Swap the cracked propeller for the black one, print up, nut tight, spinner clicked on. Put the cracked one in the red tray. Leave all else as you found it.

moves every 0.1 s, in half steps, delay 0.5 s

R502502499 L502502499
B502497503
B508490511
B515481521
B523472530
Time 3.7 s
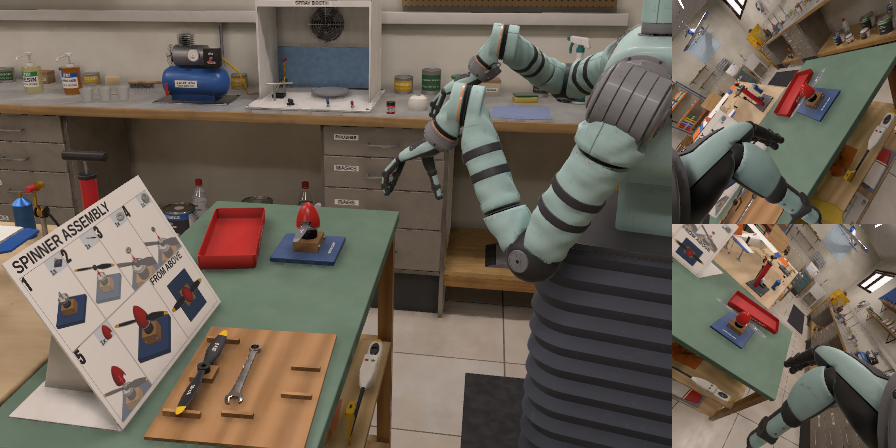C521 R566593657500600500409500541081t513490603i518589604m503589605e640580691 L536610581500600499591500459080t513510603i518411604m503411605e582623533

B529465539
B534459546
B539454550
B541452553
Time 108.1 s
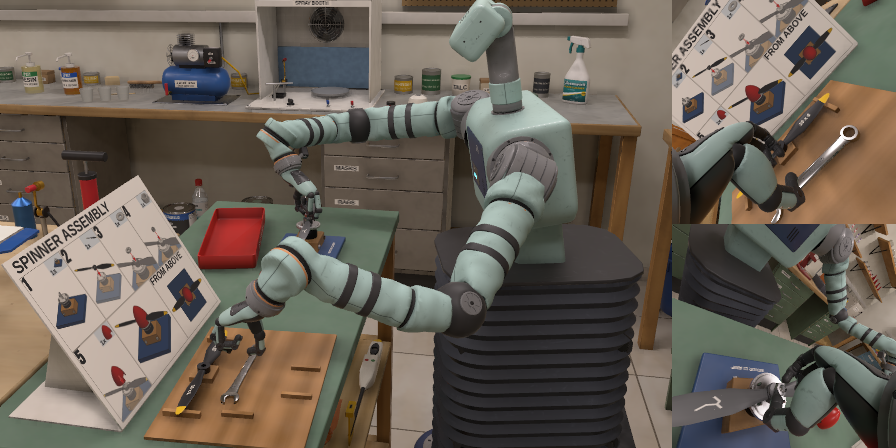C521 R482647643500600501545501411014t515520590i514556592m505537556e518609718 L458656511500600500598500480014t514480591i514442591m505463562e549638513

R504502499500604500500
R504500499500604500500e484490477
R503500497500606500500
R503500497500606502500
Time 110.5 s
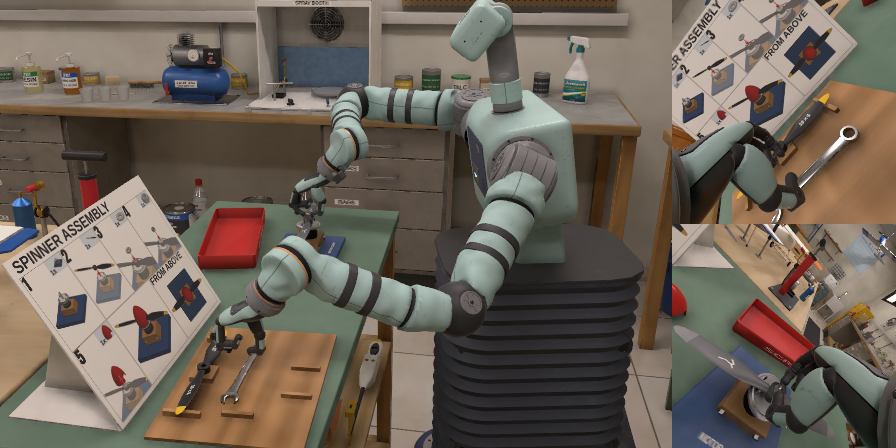C521 R482646644500600500404500528006t514525591i515549592m505536562e514593711 L458656511500600500598500480014t514480591i514442591m505463562e549638513

R503500497498404500500t501507497m500500497
R503500495499404502500i501491495
R503500495499404502500t501507497m500500497
R503502495498406500500
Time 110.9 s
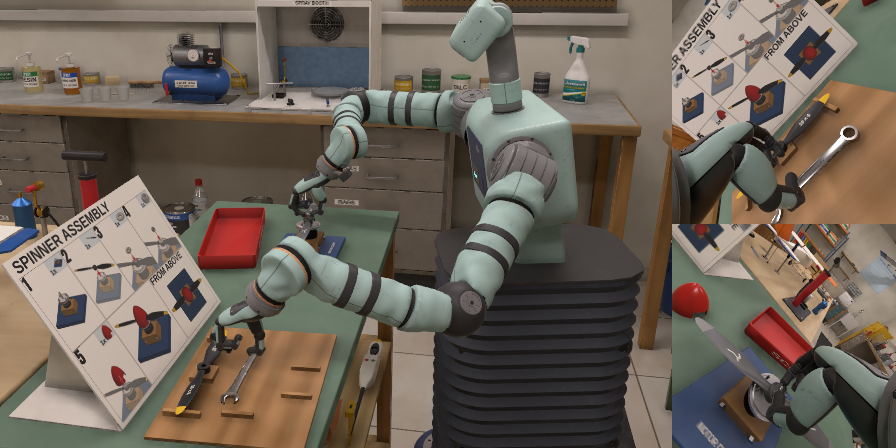C521 R482646644501600500400501496003t515527590i515549591m505536560e518600720 L458656511500600500598500480014t514480591i514442591m505463562e549638513

R503502495500406500500
R503502495500404500500m500501498
R503502495500404498500
R503502495500404498500
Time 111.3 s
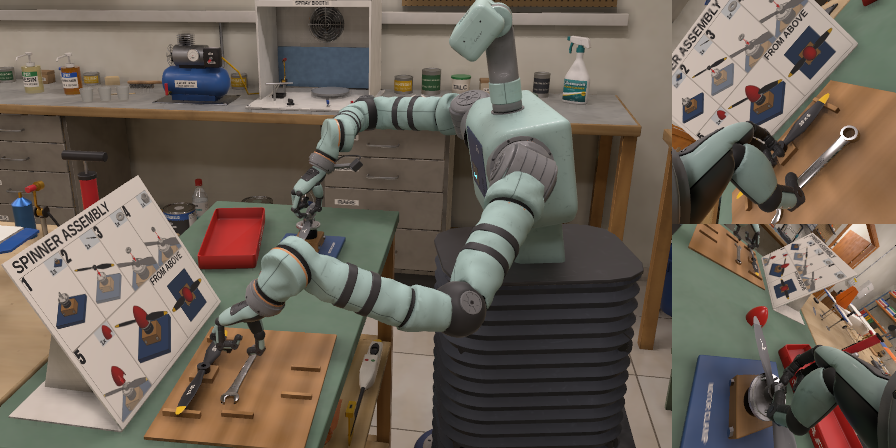C521 R482646644500600501428501430003t515527590i516549592m505536557e524605729 L458656511500600500598500480014t514480591i514442591m505463562e549638513

R503502497500404500500
R503500497500404500500
R505500497500404500500
R505502497502406500500
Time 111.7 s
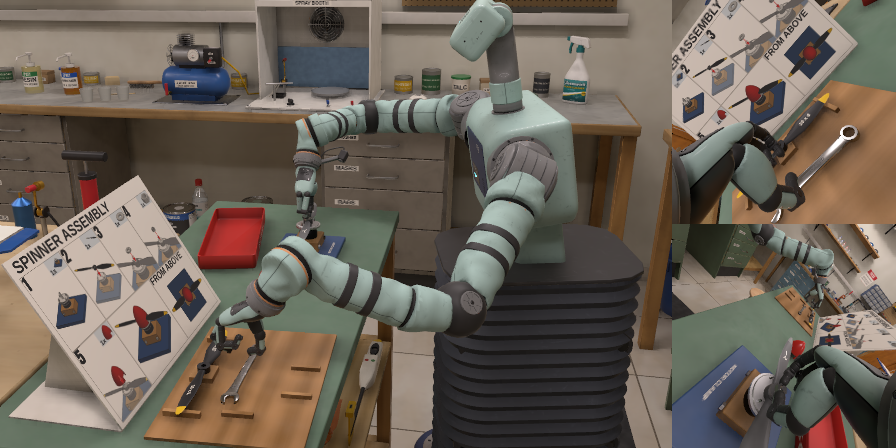C521 R482646644500600500493500400003t515527590i516549592m505537554e522608724 L458656511500600500598500480014t514480591i514442591m505463562e549638513

R503502497502412501500
R503502497502444501500
R501502498502480501500
hold
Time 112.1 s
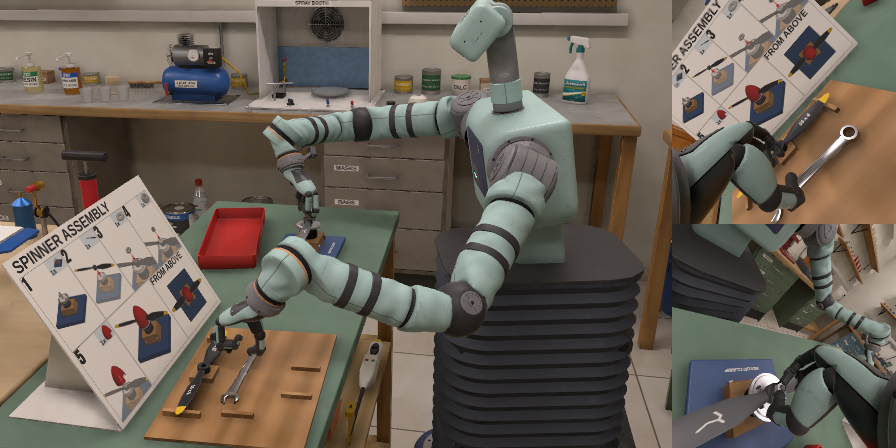C521 R482646643500600499562499421003t515527590i516548592m505537553e515608710 L458656511500600500598500480014t514480591i514442591m505463562e549638513

hold
R502502500502502500500t500506498i500494497m500500499
R502502500502504500500t500502499i500498499m500500499
R501502498502510501500t500499500i500501500m500500501
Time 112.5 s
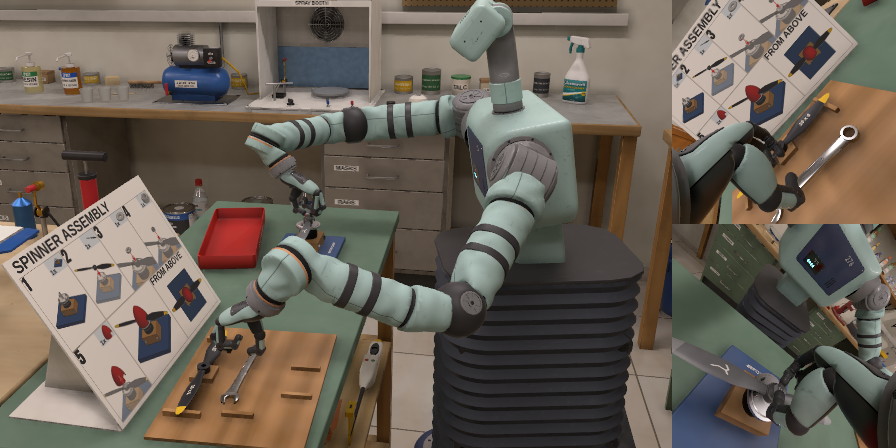C521 R482646643500600499592499462003t515527590i516548591m505537553e511605699 L458656511500600500598500480014t514480591i514442591m505463562e549638513

R501502498502522501500t500498500m500500501
R502500500502554500500t500497500i500502500e513526540
R502502500500588500500t500497500i500502500
R502502500500602500500t500495500i500507500m500500501
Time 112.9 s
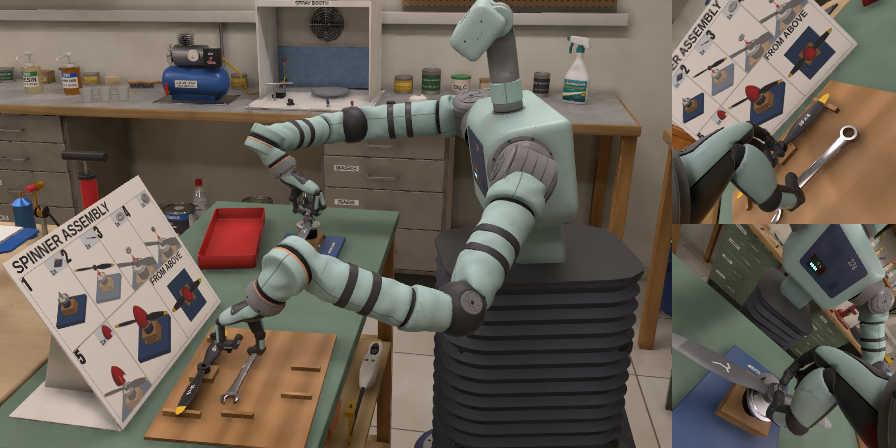C521 R482646643500600499592499461003t515527590i516548592m505537553e511605699 L458656511500600500598500480014t514480591i514442591m505463562e549638513

R500500500500604500500t499496501i499506500m500499504
R500500500498604500500t499499501m500499506
R502500500498606500500m500499506
R504500499498604500500m500500504
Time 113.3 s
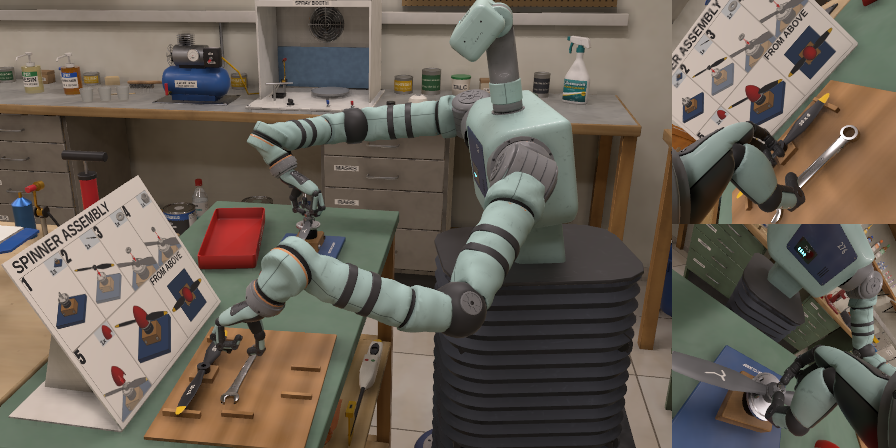C521 R482646643500600500576500435007t515525590i516550592m505537554e514610709 L458657511500600500598500480014t514480591i514442591m505463562e549638513

R504500499498604500500i499500500m500500503
R504502499500604500500
R504500499500604500500
R504500499500604502500
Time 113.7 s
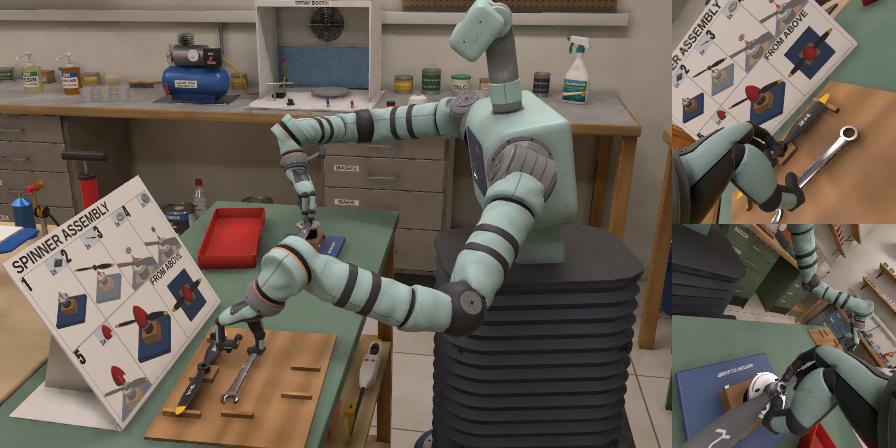C521 R482646644500600501506501400013t514521591i515556592m505536558e522610725 L458656511500600500598500480014t514480591i514442591m505463562e549638513

R504500499500604502500
R503500497500606502500
R503500497502606501500
R505500497502604500500
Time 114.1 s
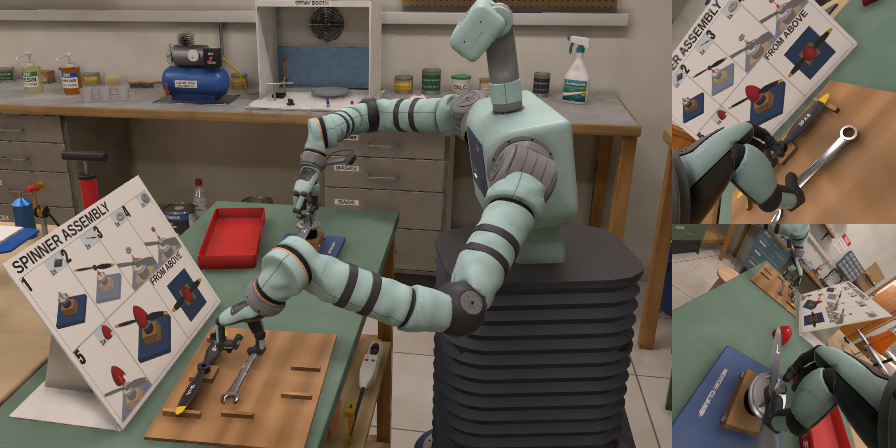C521 R482646644501600501433501426012t514522591i514557592m505536562e524604729 L458656511500600500598500480014t514480591i514442591m505463562e549638513

R505500497504596501500
R504498499504560501500
hold
R502500500502504500500
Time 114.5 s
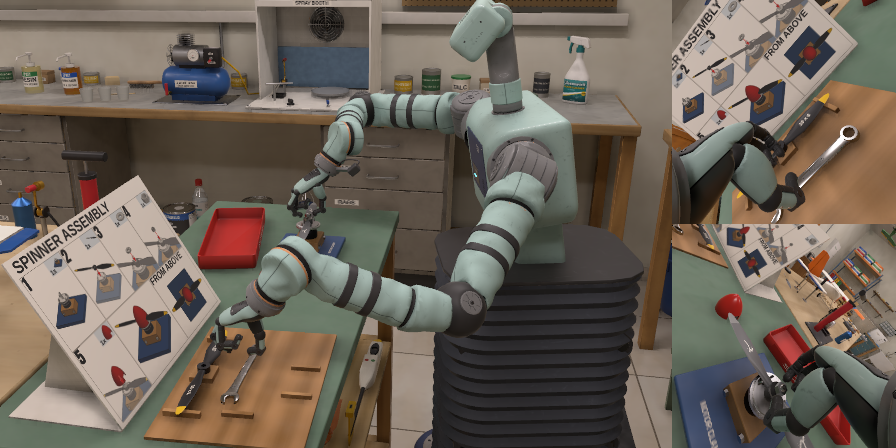C521 R482646644501600499400501497012t514522591i514557592m505536562e516597716 L458656511500600500598500480014t514480591i514442591m505463562e549638513

hold
R503500497
Rt500503500i500497500
R503500497502498500500t501505500i501495500
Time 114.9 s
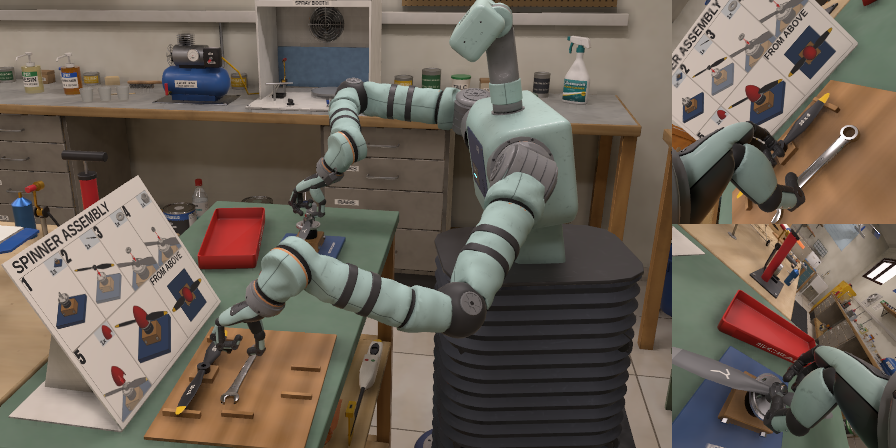C521 R482646644500600499414500551012t514522591i514557592m505536562e512588704 L458656511500600500598500480014t514480591i514442591m505463562e549638513

R503502497500496500500i501495500
R503502497500494500500t500503500i501495500
R501500498500490500500i501495500
R501500498500484500500t499502500i500495500
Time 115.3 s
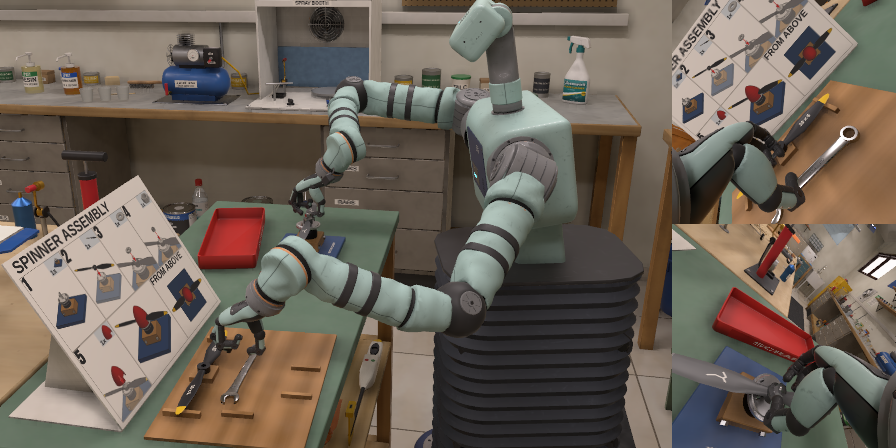C521 R482646644500600500414500552012t514522591i514557592m505536562e512587703 L458656511500600500598500480014t514480591i514442591m505463562e549638513

R503500497500474500500t500497500
R503502497500444500500t500501498i500497498
R501502498500414500500t500505497i501494496m500500498
R503502497500402500500t501508496i502492494m500500497
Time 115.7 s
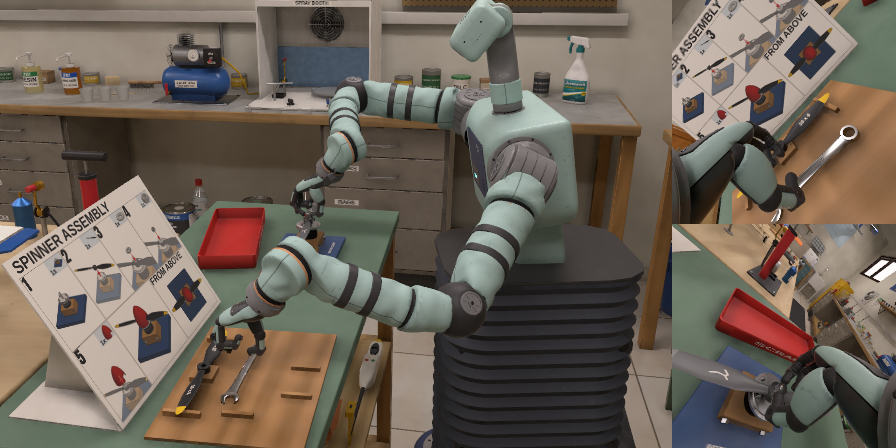C521 R482646644500600500412500548005t515526591i515551592m505536562e512588705 L458656511500600500598500480014t514480591i514442591m505463562e549638513

R503500497499398502500i502493496
R503500495498396500500t501508497i502491496m500500497
R503500495498396500500m500500497
R503500495498396500500
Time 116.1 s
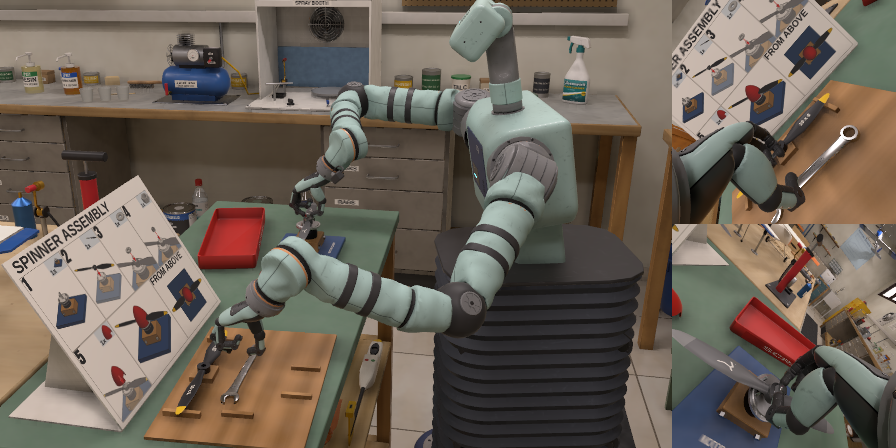C521 R482646644501600500401501517004t515526590i515549592m505536562e516597715 L458656511500600500598500480014t514480591i514442591m505463562e549638513

R503500495498396500500m500500497e510528506
R501500496498398500500
R503500495498398500500
R503500495498398500500i500491495m500501498
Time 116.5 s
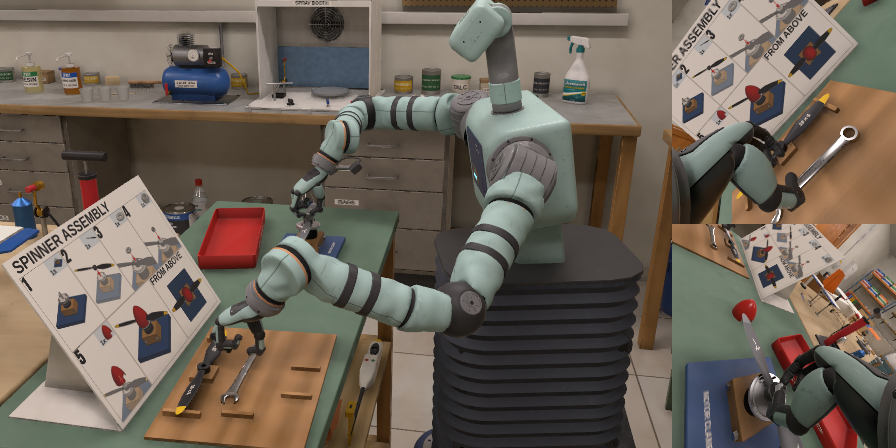C521 R482646644501600501418501442003t515527590i517549592m505536558e523605728 L458656511500600500598500480014t514480591i514442591m505463562e549638513

R503500495500398500500
R503500495500396500500
R505500495500396500500
R505500497502396500500
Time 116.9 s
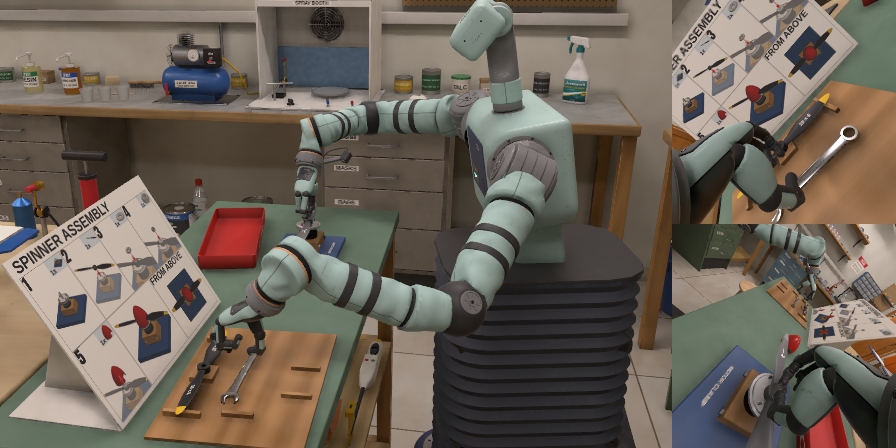C521 R482646644500600501483501401002t515528590i517548592m505536555e523609725 L458656511500600500598500480014t514480591i514442591m505463562e549638513

R503500497502404500500
R503500497502442501500
R503500497502480501500
hold
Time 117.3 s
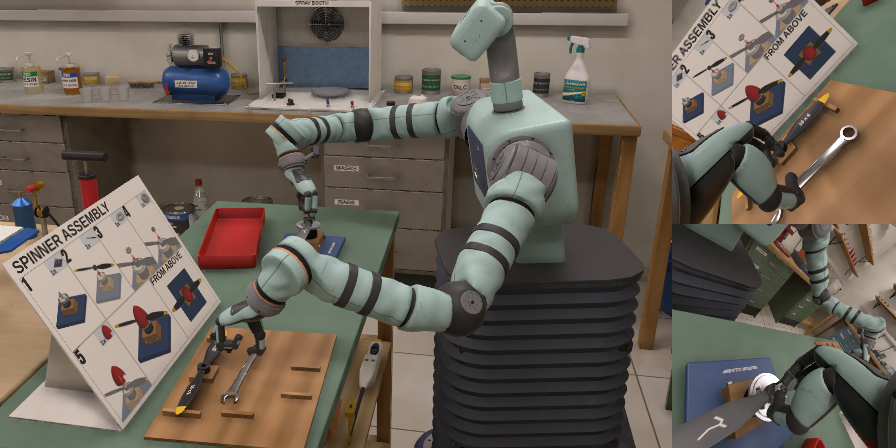C521 R482646643500600499558499419003t515527590i515548592m505537554e515609710 L458656511500600500598500480014t514480591i514442591m505463562e549638513

hold
R501500498502502500500t500505498i501493496
R501500498502504500500t500502499i500498499
R501500498500510500500t500499500i500501500
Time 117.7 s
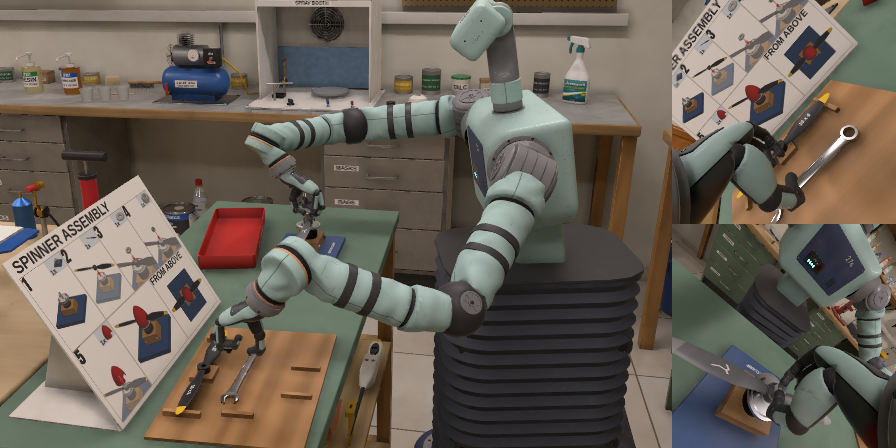C521 R482646643500600499592499462003t515527590i515548592m505537553e512606699 L458656511500600500598500480014t514480591i514442591m505463562e549638513

R501500498500522500500t500498500i500501500
R502502500502554500500t500498500i500502500e514526542
R502502500502588500500t500497500i500502500
R502502500500602502500t499494500i499507499m500500501
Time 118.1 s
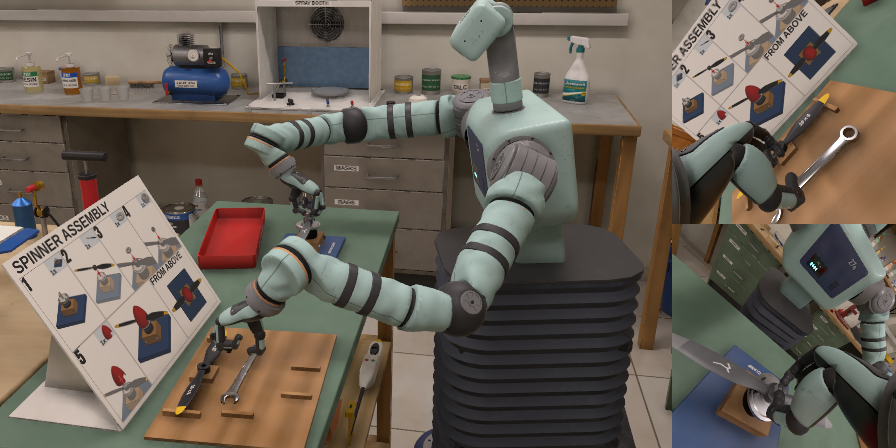C521 R482646643500600500592499462003t515527590i515548592m505537553e511605699 L458656511500600500598500480014t514480591i514442591m505463562e549638513

R502500500499604502500t499494501i499507499m500499505
R500500500498606500500t499497500i499505499m500499506
R500502500498606500500t500501500m500499506
R502500500498604500500m500500504
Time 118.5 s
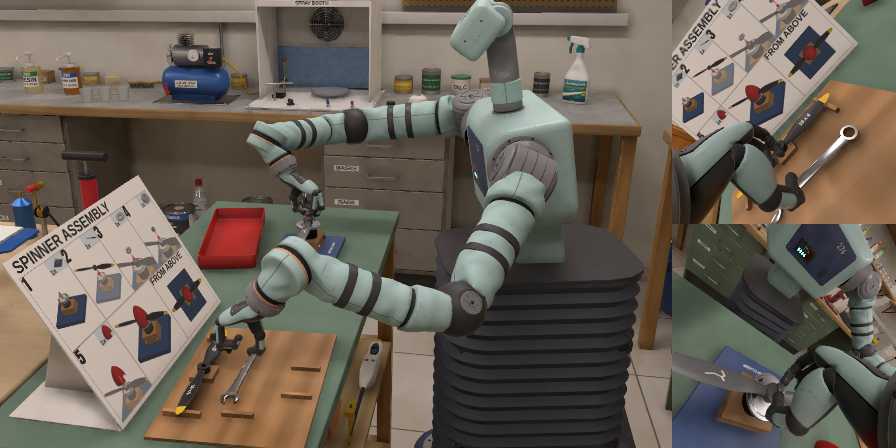C521 R482646643500600500576500435006t515525590i515550593m505537553e514610708 L458657511500600500598500480014t514480591i514442591m505463562e549638513

R504500501498604500500t500502500
R504502501500604500500m500501502
R506502499500604500500i500499500e498486499
R505500497500604502500
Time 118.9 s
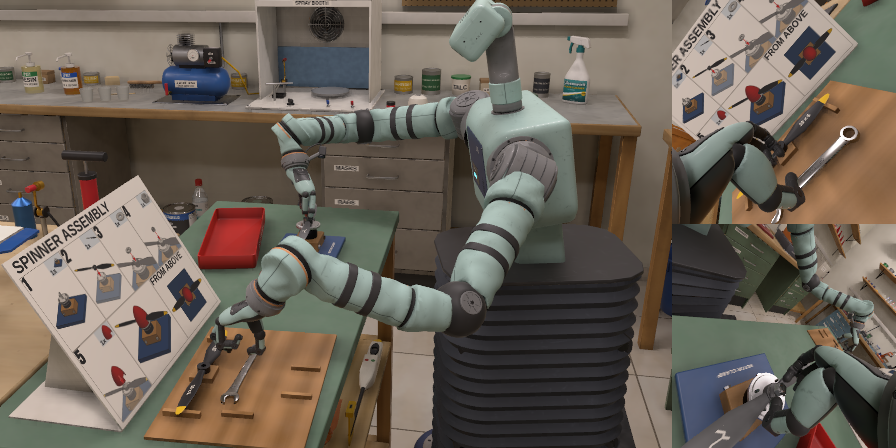C521 R482646644500600501506501400015t514520590i514557592m505536558e522610725 L458656511500600500598500480014t514480591i514442591m505463562e549638513

R503500497500604502500
R504500499500604502500
R503500497502604501500
R503500497502604500500
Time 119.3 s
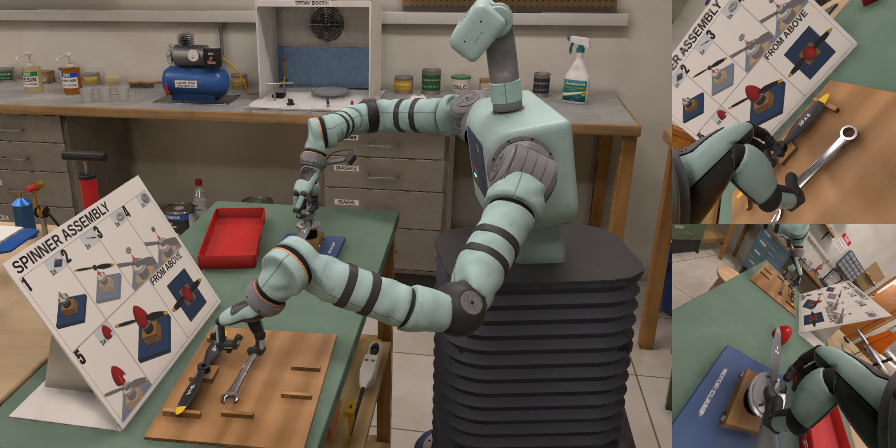C521 R482646644501600501432501426013t514522590i514557592m505537562e524605728 L458656511500600500598500480014t514480591i514442591m505463562e549638513

R503500497502598501500
R504498499504560501500
R504498499504520501500
R504500499
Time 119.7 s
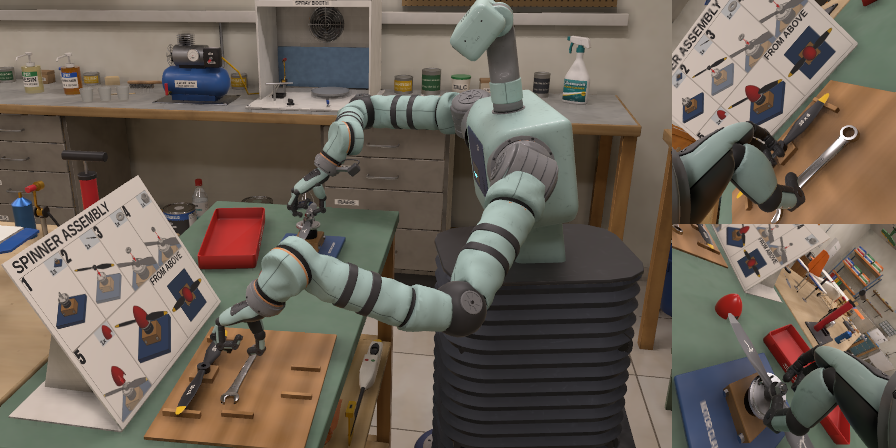C521 R482646644501600499400501497012t514522590i514557592m505537562e516598716 L458656511500600500598500480014t514480591i514442591m505463562e549638513

hold
R503500497502498500500t500502500i500497500
R503500495500484500500t500504500i500495500
R503500497500472500500t500504500
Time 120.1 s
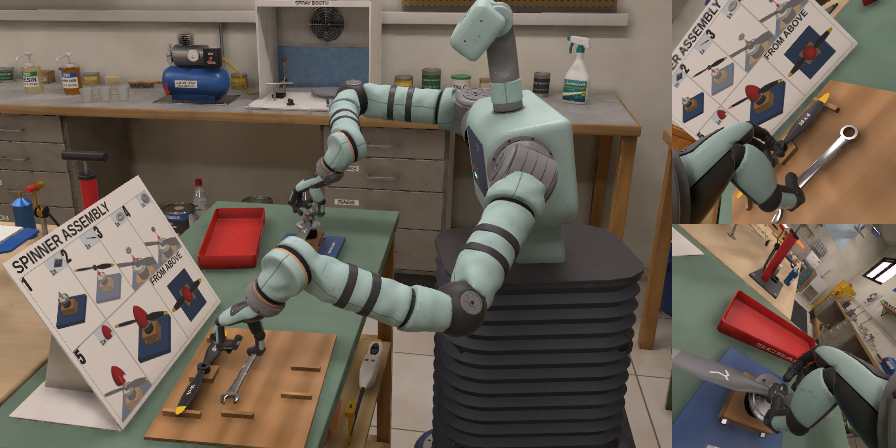C521 R482646644500600499414500551012t514522590i514557592m505537562e512589704 L458656511500600500598500480014t514480591i514442591m505463562e549638513

R504502499500478500500t500504500i500495500
R501502498500488500500i500495500
R501500498500492500500i500495500
R503500497500492500500t500497500i501494500
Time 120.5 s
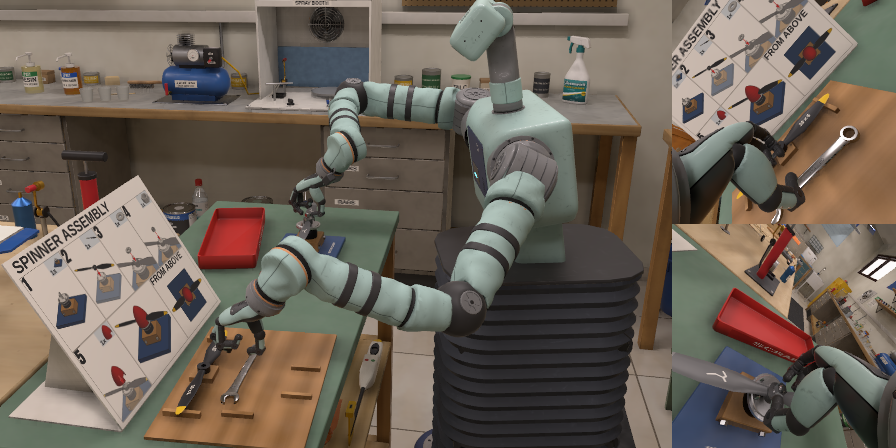C521 R482646644500600500413500549011t514523590i514555592m505537562e513590705 L458656511500600500598500480014t514480591i514442591m505463562e549638513

R503502497500486500500t500500499i500498498
R503502497500476500500t501504497i501495496m500500498
R503500495500446500500t501508496i502493494m500500497
R503500495500416500500
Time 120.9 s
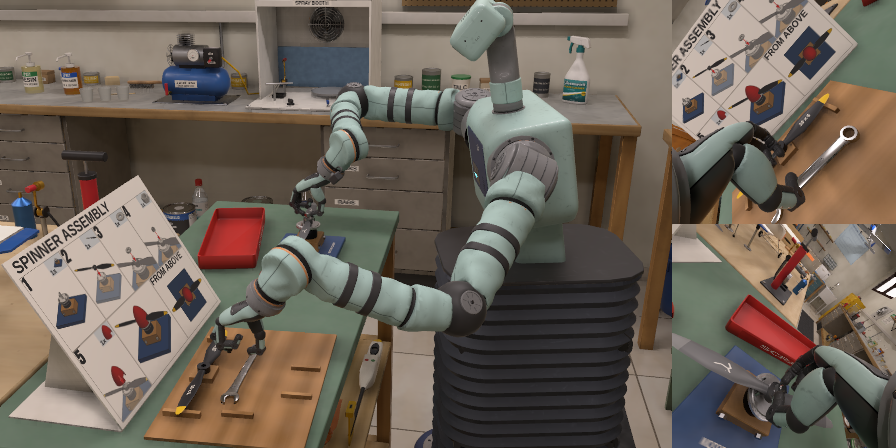C521 R482646644500600500407500536005t514526591i515550592m505537562e513592708 L458656511500600500598500480014t514480591i514442591m505463562e549638513

R503500497500404500500t501508498i502491496m500500497
R503500497500402500500
R503500495498402500500m500500497
R503502495498402500500t501507497
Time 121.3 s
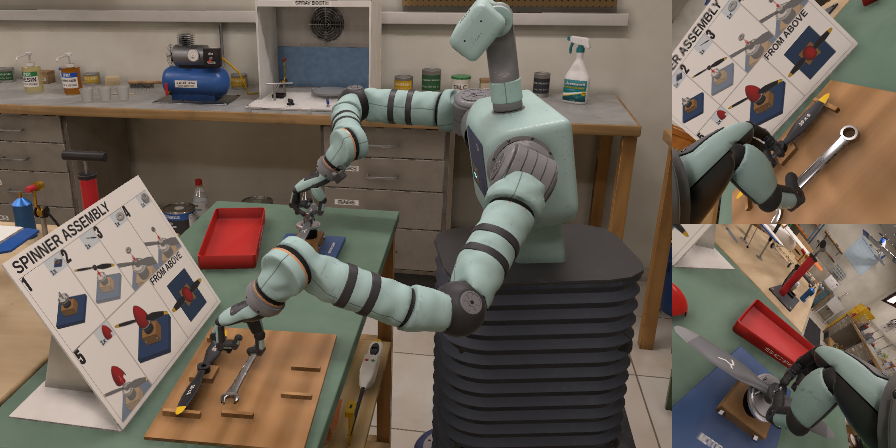C521 R482646644500600500402500520004t515526590i515548591m505537561e516597714 L458656511500600500598500480014t514480591i514442591m505463562e549638513

R503502495498402500500
R503502497498402500500m500500498e501528498
R503502495498402500500
R503502495500402500500
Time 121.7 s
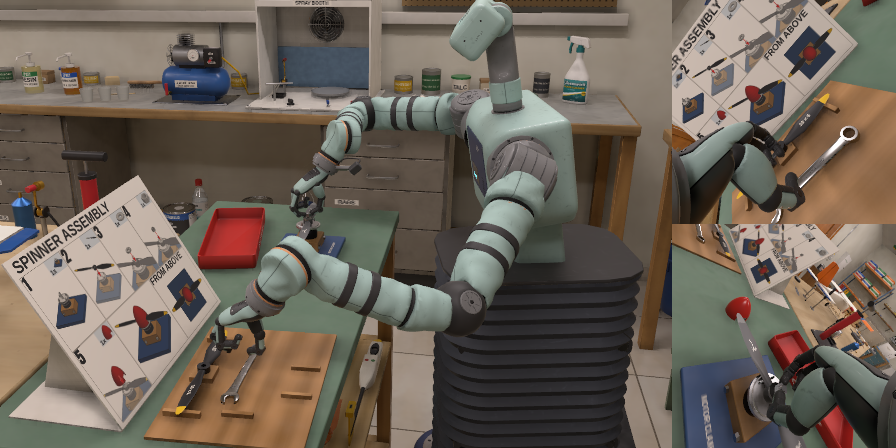C521 R482646644501600501413501450003t514527590i517549592m505537558e523605727 L458656511500600500598500480014t514480591i514442591m505463562e549638513

R503500495500402500500m500500498
R503500497500402498500
R505500497500402500500
R505500497500402500500
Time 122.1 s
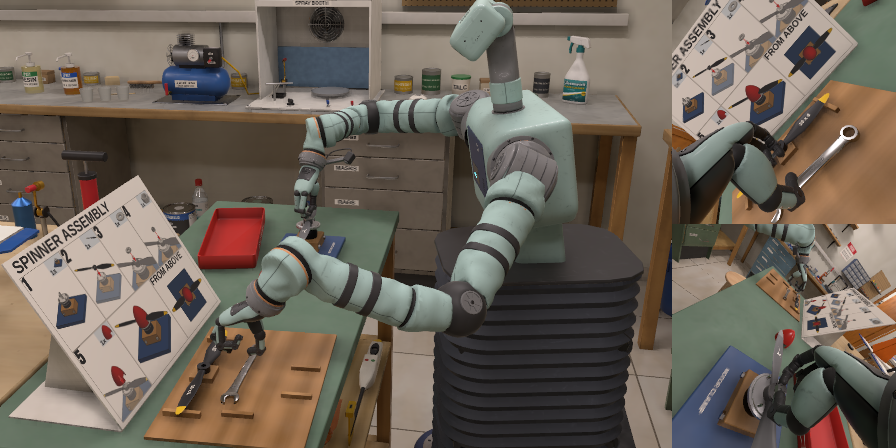C521 R482646644500600500471500404003t514528590i517548592m505537556e523609727 L458656511500600500598500480014t514480591i514442591m505463562e549639513

R505500497502402500500
R503500497502408501500
R503500497502444501500
hold
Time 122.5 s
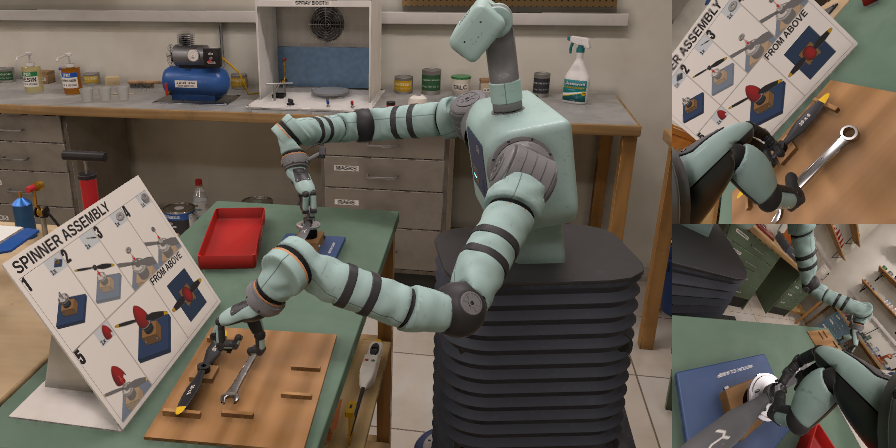C521 R482646643500600499545499410002t514528590i517548592m505537554e517610714 L458656511500600500598500480014t514480591i514442591m505463562e549638513

hold
hold
hold
Rt501503498i499495497
